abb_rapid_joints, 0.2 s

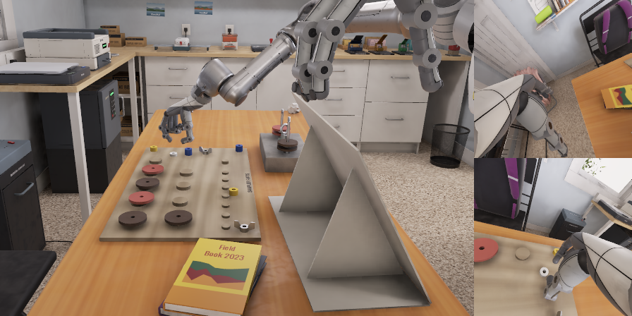R joints 51 79 -84 83 47 -34 92, 678 -617 51, 10 12 -99, 77 -64 0, 16, tips 16 28 122, 18 74 123, 6 47 80, -11 44 71. L joints 62 65 -30 120 65 -98 57, 638 284 389, 0 0 -100, -100 0 0, 104, tips 9 10 133, 25 -112 135, 6 -113 135, -11 -113 131. Torso joints 652. Base. Camera 864 626 453, -27 -90 -34, -96 28 2
T_ROB_R: MoveAbsJ [51.4,78.9,-83.6,82.8,46.5,-33.9,91.5], vmax, fine, tool0;
T_ROB_R: g_MoveTo 16.1;
T_ROB_R: Set_thumb [16.0,28.2,121.8];
T_ROB_R: Set_index [17.6,74.0,123.3];
T_ROB_R: Set_middle [6.5,47.0,80.2];
T_ROB_R: Set_ring [-10.7,43.6,71.5];
T_ROB_L: MoveAbsJ [61.8,64.6,-30.5,119.9,65.3,-98.3,57.2], vmax, fine, tool0;
T_ROB_L: g_MoveTo 103.7;
T_ROB_L: Set_thumb [8.8,10.0,133.1];
T_ROB_L: Set_index [24.9,-112.4,134.9];
T_ROB_L: Set_middle [6.5,-112.6,135.3];
T_ROB_L: Set_ring [-11.3,-113.3,131.3];
Set_torso [652.4];
Set_base [0.0,0.0,0.0];

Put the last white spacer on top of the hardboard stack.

T_ROB_R: MoveAbsJ [50.5,76.0,-83.4,79.1,45.8,-32.8,91.5], vmax, fine, tool0;
T_ROB_R: g_MoveTo 15.8;
T_ROB_R: Set_thumb [16.4,28.0,121.9];
T_ROB_R: Set_index [17.1,73.8,123.4];
T_ROB_R: Set_middle [6.4,47.7,80.1];
T_ROB_R: Set_ring [-10.7,43.2,71.5];
Set_base [0.1,0.0,0.0];
